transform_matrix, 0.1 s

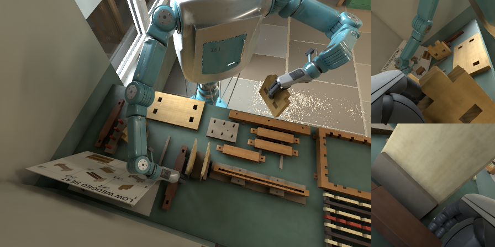R 581 -367 18, 5 8 -100, 52 85 9, 50, tips 15 14 125, 21 79 126, 4 80 125. L 400 134 233, 3 -15 -99, 1 99 -15, 15, tips 15 -31 125, 21 -61 125, 5 -61 125. Base. Camera 730 -312 860, -44 7 -90, 26 96 -5
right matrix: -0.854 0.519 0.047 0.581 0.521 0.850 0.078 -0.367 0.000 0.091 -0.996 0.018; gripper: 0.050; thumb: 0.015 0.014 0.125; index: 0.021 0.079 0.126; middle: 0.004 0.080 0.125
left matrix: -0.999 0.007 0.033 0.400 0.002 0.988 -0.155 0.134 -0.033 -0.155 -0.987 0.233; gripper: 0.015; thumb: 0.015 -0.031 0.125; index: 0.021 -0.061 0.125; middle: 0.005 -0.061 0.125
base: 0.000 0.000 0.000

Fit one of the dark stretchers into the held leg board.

right matrix: -0.854 0.519 0.047 0.580 0.521 0.850 0.074 -0.368 -0.002 0.088 -0.996 0.014; middle: 0.004 0.079 0.125
left matrix: -0.999 0.007 0.033 0.400 0.002 0.988 -0.155 0.134 -0.034 -0.155 -0.987 0.234; gripper: 0.000; thumb: 0.017 -0.048 0.119; index: 0.021 -0.052 0.122; middle: 0.005 -0.056 0.123
